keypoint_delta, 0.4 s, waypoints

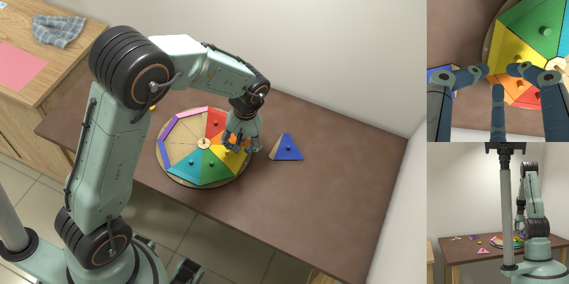R 74 945 594, -1 100 0, -72 -1 69, 27, tips 0 -22 146, 19 10 146, -18 11 146. Base. Camera 1025, 0 84 54, 100 0 0

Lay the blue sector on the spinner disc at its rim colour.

R618506523518500518488501485t500499500i500500500m500500500 B500500500
